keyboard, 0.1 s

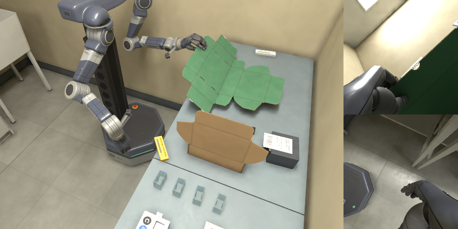R -269 994 725, -50 69 52, 67 69 -27, 96, tips 15 -12 123, 21 106 124, 4 107 126, -12 107 122, -28 104 102. L 171 736 1136, 87 22 -44, -9 95 31, 0, tips 15 -41 123, 21 -54 126, 3 -52 124, -12 -50 121, -28 -50 109. Base. Camera 1783, 0 74 67, 100 0 0

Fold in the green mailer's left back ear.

R> d5 r18 w3 k1 q1 l2 L> a2 f11 s3 q1
